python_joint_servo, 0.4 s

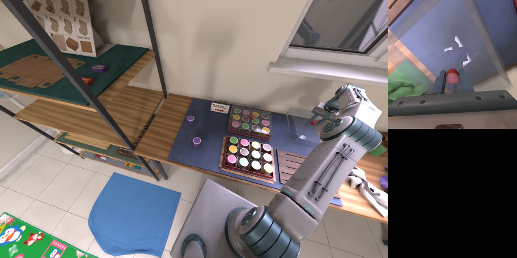R joints 21 66 13 39 -14 71 5, 761 -208 126, 9 -3 -100, 29 96 -1, 27. Torso joints 502. Base. Camera -11 185 724, 52 29 -81, 48 -88 0
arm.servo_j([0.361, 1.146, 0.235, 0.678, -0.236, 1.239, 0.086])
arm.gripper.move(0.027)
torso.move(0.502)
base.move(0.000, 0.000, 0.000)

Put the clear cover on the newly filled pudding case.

arm.servo_j([0.357, 1.124, 0.236, 0.647, -0.231, 1.290, 0.081])
arm.gripper.move(0.000)
